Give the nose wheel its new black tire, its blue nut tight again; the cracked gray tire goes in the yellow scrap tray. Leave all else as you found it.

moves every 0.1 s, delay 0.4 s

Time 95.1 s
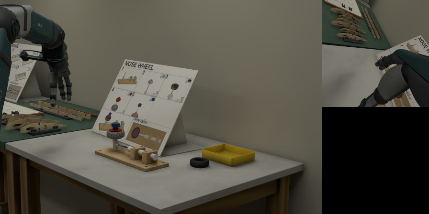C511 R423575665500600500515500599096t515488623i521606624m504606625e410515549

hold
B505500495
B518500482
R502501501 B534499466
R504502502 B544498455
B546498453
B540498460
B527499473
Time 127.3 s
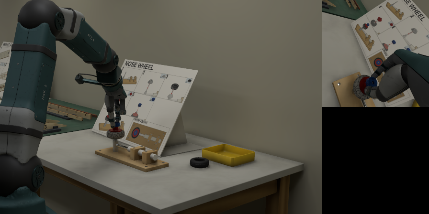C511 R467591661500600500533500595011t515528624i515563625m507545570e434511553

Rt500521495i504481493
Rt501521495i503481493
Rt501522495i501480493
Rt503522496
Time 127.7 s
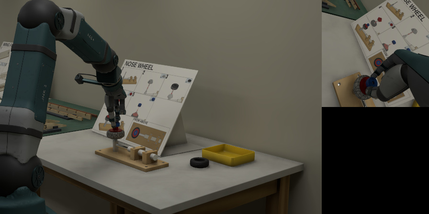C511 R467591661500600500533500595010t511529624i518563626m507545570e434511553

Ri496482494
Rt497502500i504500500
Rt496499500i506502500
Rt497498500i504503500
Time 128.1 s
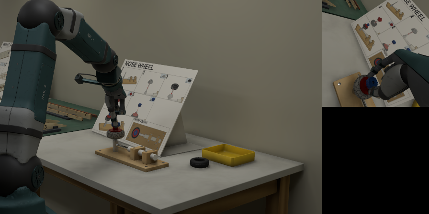C511 R467591660500600500533500595005t504532624i525558625m507545570e434511553

Rt502496500i499505500
Rt509493500i492507500
Rt514493500i487507500
Rt513496500i488503500
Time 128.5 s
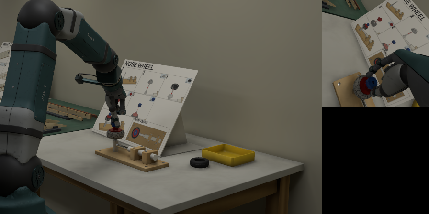C511 R467591661500600500533500594006t499532625i531560626m507545570e434511553

Rt508503499i493496499
Rt503513497i498487497
Rt502519495i502481495
Rt498518495i503481495
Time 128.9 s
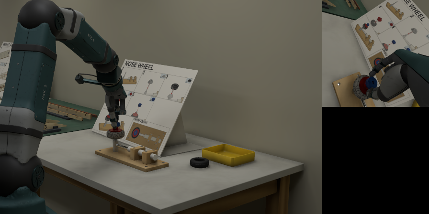C511 R467591661500600500533500594016t513525625i518567626m507545570e434511553

Rt497518495i503482494
Ri503482494
Rt499519495i504481493
Rt500520495
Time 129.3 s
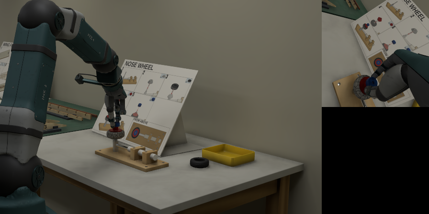C511 R467591661500600500533500595011t515529624i516563626m507545570e434511553

Rt500521495i502481493
Rt502521495i500481493
Rt503522496i499481494
Ri498481494
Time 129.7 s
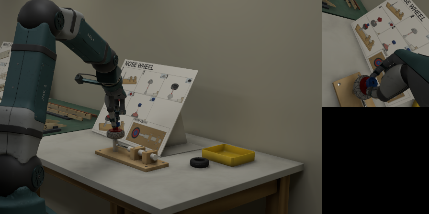C511 R467591661500600500533500594009t509529624i521562626m507545570e434511553

Rt497503500i503498500
Rt496500500i505501500
Rt497499500i505503500
Rt500497500i501504500
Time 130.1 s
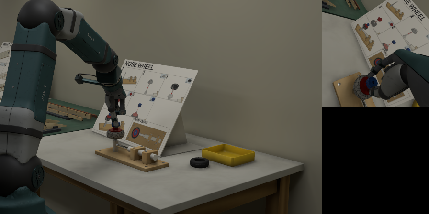C511 R467591660500600500533500594004t503533624i526558626m507545570e434510553

Rt506494500i494507500
Rt512492500i488507500
Rt514494500i487505500
Rt510500499i491499499
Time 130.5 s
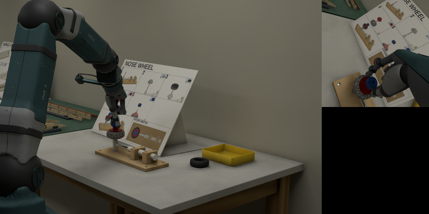C511 R467591661500600500533500594006t499532624i531561626m507545570e434511553

Rt505510498i496490498
Rt503518496i501482496
Rt502519495i502481495
Rt498518495i504481494
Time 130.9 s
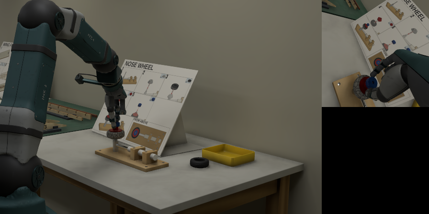C511 R467591661500600500533500594016t514525624i517567626m507545570e434511553

Rt497518495
Rt497519495i504481493
Rt500520495
Rt501520495i502481493
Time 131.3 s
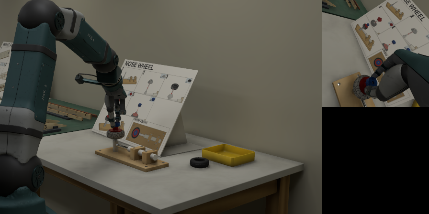C511 R467591661500600500533500594011t515529624i516563626m507545570e434511553

Rt502521495
Rt503522496i501481494
Ri499481494
Ri498481494
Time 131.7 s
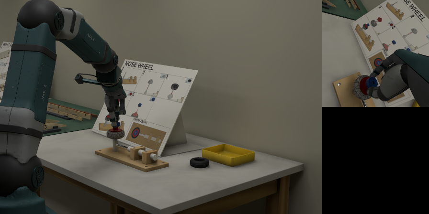C511 R467591661500600500533500595009t508530624i520562626m507545570e434511553

Rt497501500i504500500
Rt496498500i505503500
Rt498497500i502505500
Rt504494500i497506500
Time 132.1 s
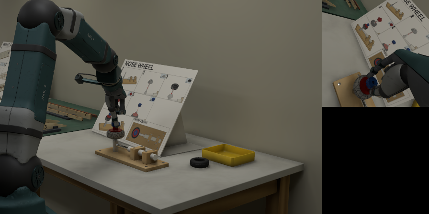C511 R467591660500600500533500594002t502534624i527557626m507545570e434511553

Rt510492500i490507500
Rt514493500i487506500
Rt512497500i489502500
Rt507505499i494494499
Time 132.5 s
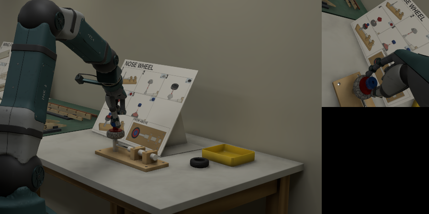C511 R467591661500600500533500594006t499532624i531561626m507545570e434511553

Rt503515497i499485497
Rt502520495i502481494
Rt497518495i503481494
Ri504481494
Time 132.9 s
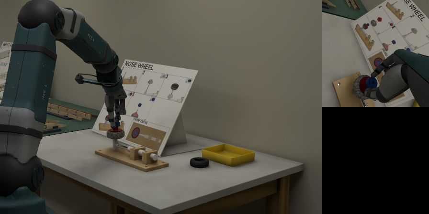C511 R467591661500600500533500594014t515526624i516566626m507545570e434511553

Rt497518495
Rt499519495i504481493
Rt501520495i503481493
Rt501521495i502481493
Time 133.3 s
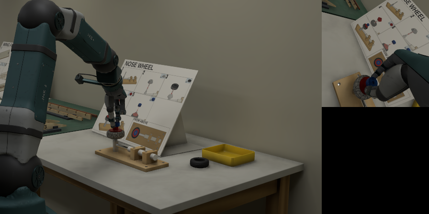C511 R467591661500600500533500595011t514529624i515563626m507545570e434511553

Rt503521496i500481494
Rt504521496
Rt506521496i497481493
Rt498502500i504498500
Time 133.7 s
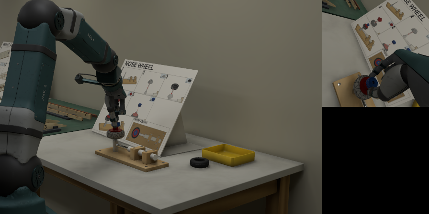C511 R467591661500600500533500594008t507530624i522561626m507545570e434511553

Rt496499500i506501500
Ri504503500
Rt501496500i500505500
Rt507493500i493507500
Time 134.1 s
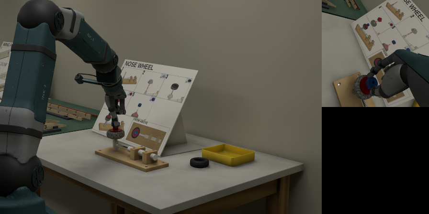C511 R467591660500600500533500594004t502533624i526558626m507545570e434511553

Rt513493500i488507500
Rt513495500i487505500
Rt509502499i492498499
Rt504511497i497488497
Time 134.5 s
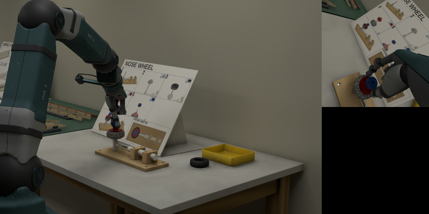C511 R467591661500600500533500594010t502529624i528563626m507545570e434511553

Rt502518496i501481495
Rt498518496i503481495
Rt498518495
Rt498518495i504482494
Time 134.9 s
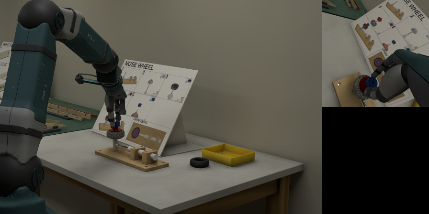C511 R467591661500600500533500594014t515527624i516566625m507545570e434511553

Rt498519494i503481493
Rt499520495i503481493
Rt500521495i502481493
Rt502522496
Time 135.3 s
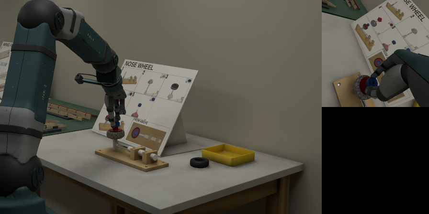C511 R467591661500600500533500595010t512529624i517563626m507545570e434511553

Ri499481494
Rt505521496i498481494
Rt496503500i503498500
Rt495501500i503501500
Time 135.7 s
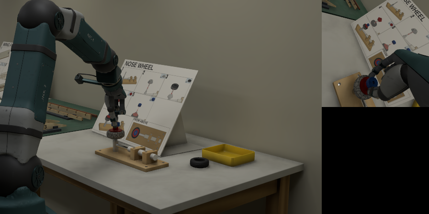C511 R467591661500600500533500595008t507531624i523561625m507545570e434511553

Rt496499500i504503500
Rt499498500i502504500
Rt505494500i496506500
Rt511493500i489507500
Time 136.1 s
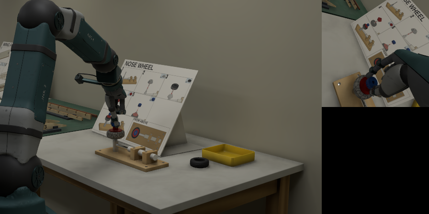C511 R467591660500600500533500594004t502532625i528558626m507545570e434510553

Rt514494500i486506500
Rt511498499i490501499
Rt506507498i495492498
Rt503516496i500483496
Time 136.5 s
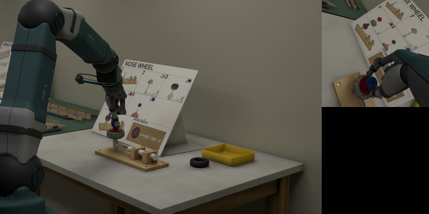C511 R467591661500600500533500594010t503529625i528564626m507545570e434511553

Rt502519495i502481495
Rt498518495i503482494
Ri504482494
Rt498519495i504481494
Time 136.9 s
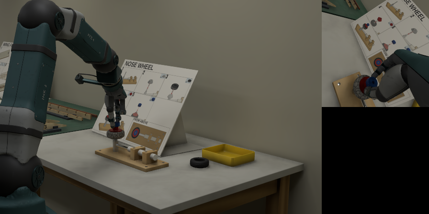C511 R467591661500600500533500595012t515528624i515564625m507545570e434511553

Rt499520495i504481494
Rt500521495
Rt501521495i502481493
Rt502522495i501481493
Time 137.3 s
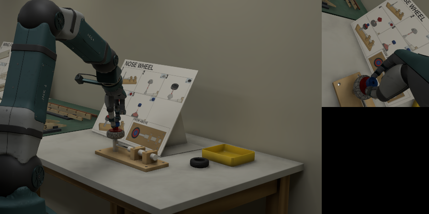C511 R467591661500600500533500595010t512529624i518563625m507545570e434511553

Rt504522496i500481494
Rt505521496i497481494
Rt497502500i503500500
Rt495499500i504503500
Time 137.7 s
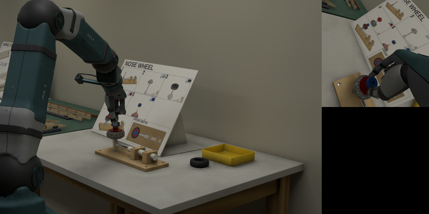C511 R467591660500600500533500594007t506531624i524560625m507545570e434511553

Rt497498500i503504500
Rt502495500i498506500
Rt509493500i492507500
Rt514493500i487507500
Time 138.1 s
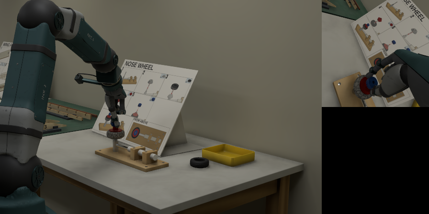C511 R467591660500600500533500594004t500533625i529558625m507545570e434511553

Rt513496500i488503500
Rt508503499i493496499
Rt504513497i499487497
Rt502519495i502481495
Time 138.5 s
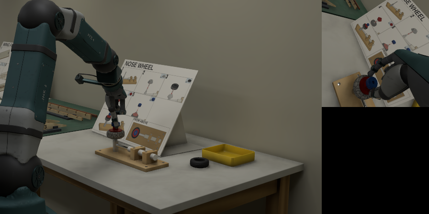C511 R467591661500600500533500594013t505528625i525565626m507545570e434511553

Rt498518495i503481495
hold
Rt498518495i504482494
Rt499519495i504481493
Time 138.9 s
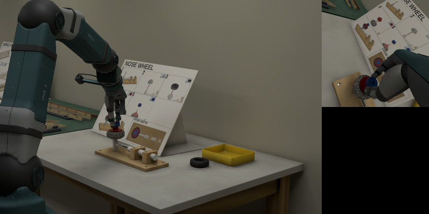C511 R467591661500600500533500595011t515528624i516563625m507545570e434511553

Rt499520495
Rt501521495
Rt502521496i500481494
Rt504522496
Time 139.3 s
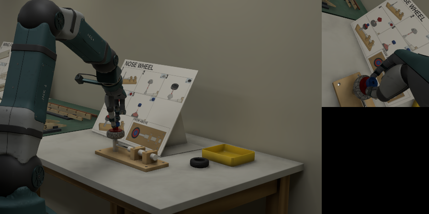C511 R467591661500600500533500594010t510529624i519562626m507545570e434511553

Ri499481494
Rt497503500i503498500
Rt496500500i505501500
Rt496498500i504503500
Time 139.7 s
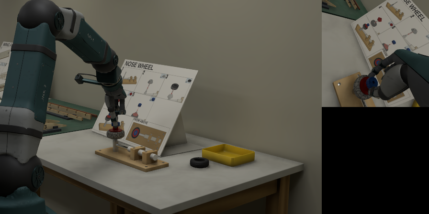C511 R467591661500600500533500594007t505531624i524560626m507545570e434511553

Rt500497500i501505500
Rt506494500i494507500
Rt512493500i488507500
Rt514494500i487505500
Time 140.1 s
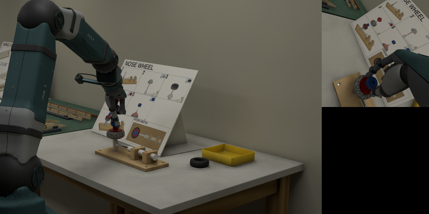C511 R467591661500600500533500594005t500532625i530558626m507545570e434510553

Rt510500499i491499499
Rt506509498i497490498
Rt503518496i501483496
Rt502519495i502481495
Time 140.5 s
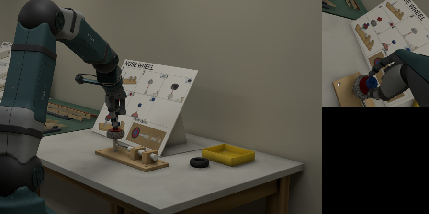C511 R467591661500600500533500594016t510525625i520567626m507545570e434511553

Rt498518495i503482494
Rt497518495i503481494
Rt498519495i504481493
Rt499520495
Rt500521495i503481493
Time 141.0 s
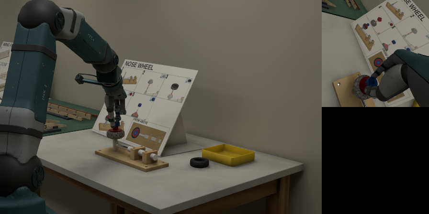C511 R467591661500600500533500595011t515529624i515563626m507545570e434511553

Rt501521495i502481493
Rt502522496i501481494
Ri499481494
Ri496482494
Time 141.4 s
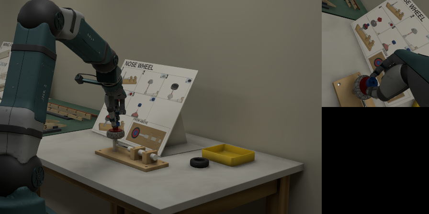C511 R467591661500600500533500595009t509529624i520562626m507545570e434511553

Rt497501500i503500500
Rt496498500i505502500
Rt498497500i504503500
Rt504495500i498506500
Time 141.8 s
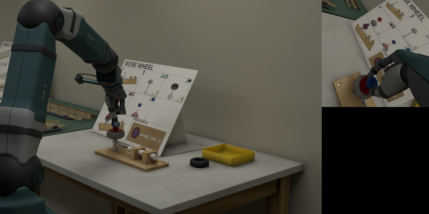C511 R467591660500600500533500594004t503533624i526558626m507545570e434511553

Rt510493500i490508500
Rt514493500i486507500
Rt512497499i489502499
Rt507505498i495494498
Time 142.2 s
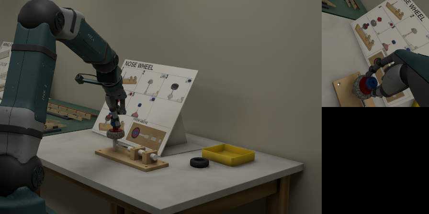C511 R467591661500600500533500594006t499531624i531560626m507545570e434511553

Rt503515497i500485497
Rt502519496i502481496
Rt498518496i503481495
Ri503481494
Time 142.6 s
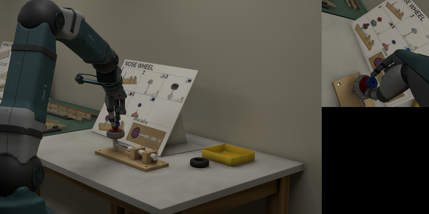C511 R467591661500600500533500594015t514526624i516567625m507545570e434511553

Rt497518495
Rt498519495i503481493
Rt499520495
Rt500521495i503481493
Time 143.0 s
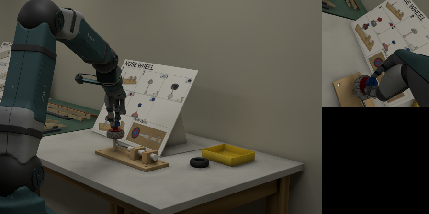C511 R467591661500600500533500595010t514529624i517563626m507545570e434511553

Rt502522495i501481493
Rt503522496i499481494
Ri496482494
Rt497502500i502499500
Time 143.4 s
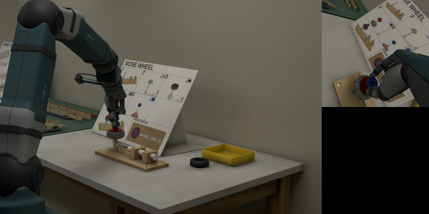C511 R467591661500600500533500595009t509530624i521562626m507545570e434511553

Rt496499500i504502500
Rt497498500i504503500
Rt501496500i500505500
Rt508493500i493507500
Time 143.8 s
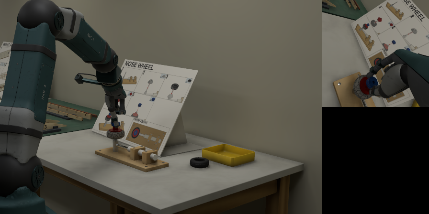C511 R467591660500600500533500594003t502534624i527557626m507545570e434510553

Rt513493500i487507500
Rt513495500i487505500
Rt509502499i492498499
Rt505511497i498488497
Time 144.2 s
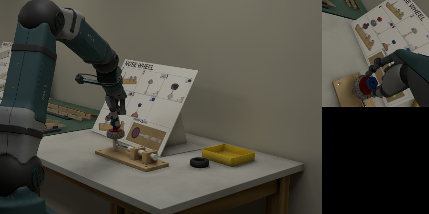C511 R467591661500600500533500594008t501530625i530562626m507545570e434511553

Rt502518495i501481495
Rt498518496i503481495
hold
Rt497518495i503482494
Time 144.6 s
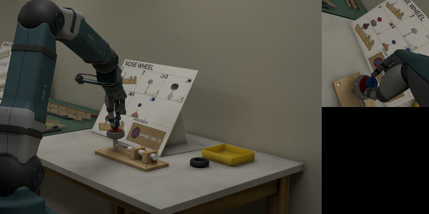C511 R467591661500600500533500594015t514526624i516567625m507545570e434511553

Rt498519494i502482493
Rt499520494i503481493
Rt499521495
Rt500522496i502481494
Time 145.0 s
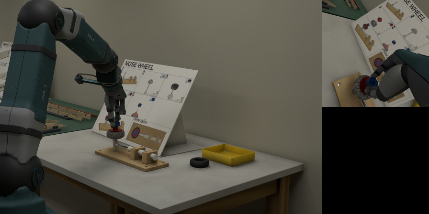C511 R467591661500600500533500595011t513529624i517563626m507545570e434511553

Rt502522496i500481494
Ri499481494
Rt497503500i504498500
Rt496501500i504501500
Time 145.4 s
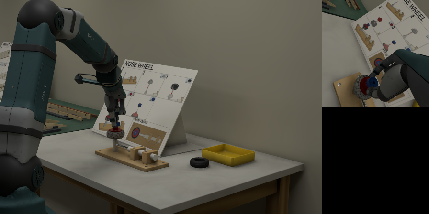C511 R467591661500600500533500595008t508530624i522561625m507545570e434511553

Rt496499500i504503500
Rt498498499i501504499
Rt504494500i495506500
Rt511492500i489507500
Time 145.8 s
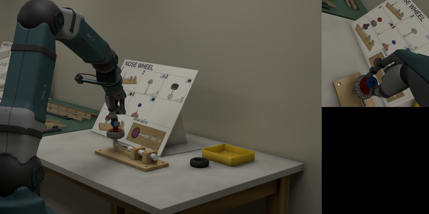C511 R467591660500600500533500594004t502532625i528558626m507545570e434511553

Rt515493500i487506500
Rt511499499i490501499
Rt506508498i495492498
Rt503517497i500484497
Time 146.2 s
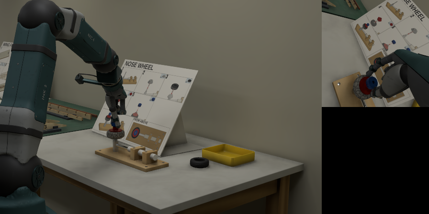C511 R467591661500600500533500594011t502529625i527563625m507545570e434511553

Rt502519495i502481495
Rt498518496i503481495
Rt498518495
Rt498519495i504481494
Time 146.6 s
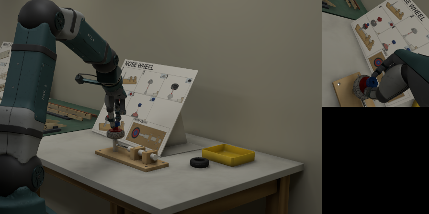C511 R467591661500600500533500594013t515527624i516565625m507545570e434511553

Rt499520494i505481493
Rt499521495
Rt500521495i502481493
Rt502522496i500481494
